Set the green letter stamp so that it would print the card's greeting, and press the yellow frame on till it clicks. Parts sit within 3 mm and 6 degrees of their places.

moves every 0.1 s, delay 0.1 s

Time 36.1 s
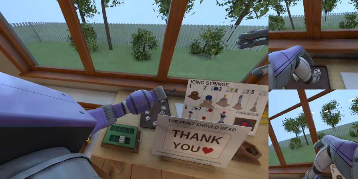C540 R566517302426552543529467590096t515488623i521606624m504606625r487607622e608559213 L554623367549587509519500402019t516477624i515429626m506457574r490460566e465591308

L506521507
L502516502
L500512500
L499509500
L500505500
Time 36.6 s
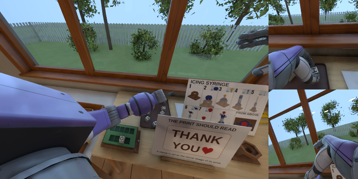C540 R566517301426552543529467590096t515488623i521606624m504606625r487607622e608559213 L556632370549587509519500402019t516477624i515429626m506457574r490460566e469592307

hold
L500500500
Lt500498501i500504500
Lt499493500i500509500
Lt499488500i500511500
Lt500492498i501508498m500499500r500500499
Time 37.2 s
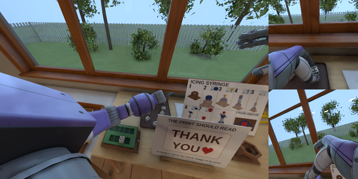C540 R566517302426552543529467590096t515488623i521606624m504606625r487607622e608559213 L556633370549587509519500402014t515475625i515433626m506457574r490460566e469592307

Lt502483495i503517494m500500497r500500497
Lt503473489i505527487
L500499500t504471488i505528487m500500497r500500497
L500496500t504470488i505529487m500500497r500500497
L500492500i505528487m500500497
